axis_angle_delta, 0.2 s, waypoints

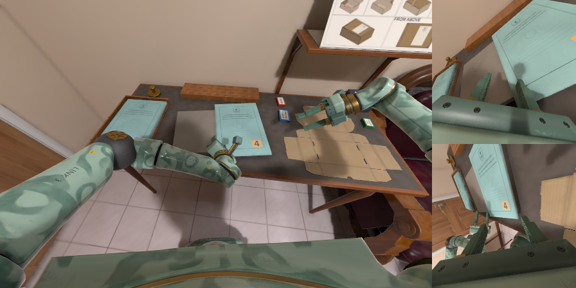R 524 -364 169, 11 74 -67, -6 -67 -74, 70. L 511 -36 74, 87 3 -49, -35 -65 -67, 52. Base. Head -3 54. Camera 151 -4 573, 58 -3 -81, -5 -100 0

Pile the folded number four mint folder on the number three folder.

right position: 0.0 0.0 -0.1
left position: -2.3 -0.3 0.4; rotation: 0.92 -0.38 -0.03 15.2; gripper: 5.7
base: 0.0 0.0 0.0
head: -0.2 -0.1
